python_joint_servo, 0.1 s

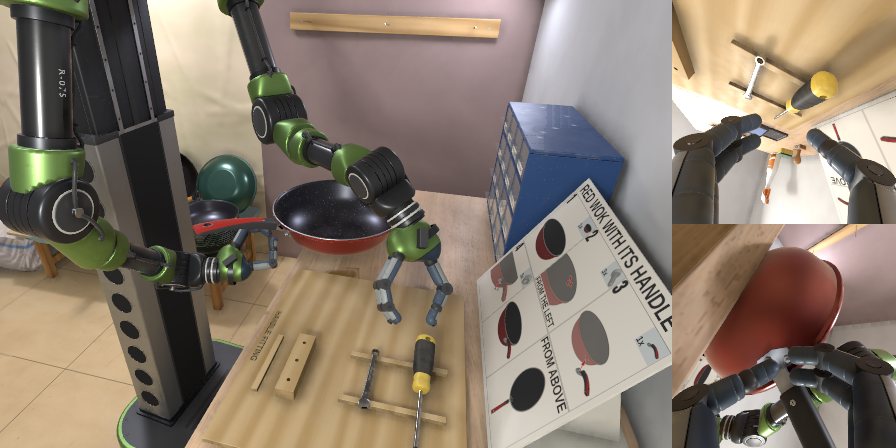R joints -89 -25 71 75 73 -92, 260 15 929, 55 73 41, -79 29 54, 8, tips 0 -13 129, 12 12 130, -12 12 131. L joints -36 27 68 -19 -50 -92, 627 -217 989, 18 -64 -74, 88 44 -17, 46, tips 0 32 145, 12 -31 146, -12 -31 146. Torso joints 753. Base. Camera 679 -742 1439, -29 82 -49, 94 34 2
right.servo_j([-1.562, -0.442, 1.247, 1.315, 1.271, -1.606])
right.gripper.move(0.008)
right.move_thumb(0.000, -0.013, 0.129)
right.move_index(0.012, 0.012, 0.130)
right.move_middle(-0.012, 0.012, 0.131)
left.servo_j([-0.632, 0.470, 1.179, -0.330, -0.878, -1.608])
left.gripper.move(0.046)
left.move_thumb(0.000, 0.032, 0.145)
left.move_index(0.012, -0.031, 0.146)
left.move_middle(-0.012, -0.031, 0.146)
torso.move(0.753)
base.move(0.000, 0.000, 0.000)

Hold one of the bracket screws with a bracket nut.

left.servo_j([-0.620, 0.494, 1.129, -0.330, -0.781, -1.899])
